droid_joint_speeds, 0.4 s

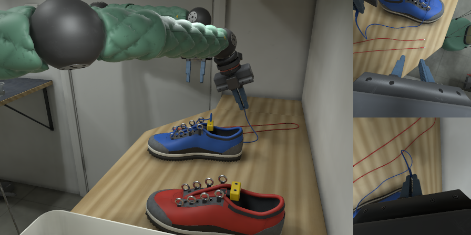R joints 100 -8 -107 60 88 -67 -14, 927 321 129, 37 7 -92, 92 -11 37, 4. L joints 105 68 -103 98 -65 80 -65, 760 446 173, -2 -37 -93, -100 5 0, 36. Torso joints 553. Base. Camera 862 -610 467, -15 91 -38, 99 15 -1

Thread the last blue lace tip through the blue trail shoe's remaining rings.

[0.29, 0.19, -0.07, 0.82, -0.34, 0.10, 0.69, 1.00, 0.06, -0.16, -0.01, -0.01, 0.19, 0.20, 0.38, 0.67, 0.000, 0.000, 0.000, 0.000]
